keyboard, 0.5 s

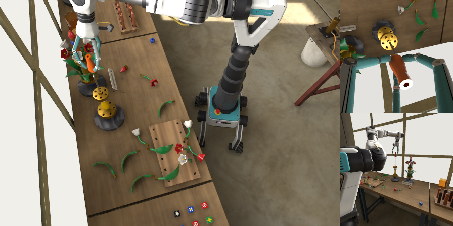R -307 868 707, -9 96 -25, -36 -26 -89, 28, tips 0 -20 199, 16 10 199, -19 11 199. Base. Camera 1289, 1 87 49, 100 -1 0

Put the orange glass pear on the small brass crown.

> f3 s5 q2 x15
